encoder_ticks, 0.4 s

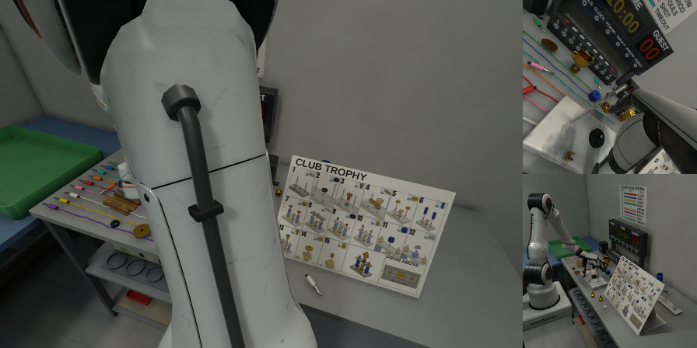R joints -50 15 130 -84 49 98, 464 256 77, 5 -21 -98, 99 -10 8, 136, tips 22 -15 175, 33 142 179, 9 149 178, -14 57 94, -30 56 85. Torso joints 574. Base. Camera 20 13 634, 77 16 -62, 27 -96 8
1482,2224,3532,1088,2605,3165,136,22,-15,175,33,142,179,9,149,178,-14,57,94,-30,56,85,574,0,0,2048

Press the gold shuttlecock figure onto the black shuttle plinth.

1507,2184,3495,1147,2623,3048,115,21,1,176,33,136,178,9,132,178,-14,57,93,-30,56,85,574,0,0,2048
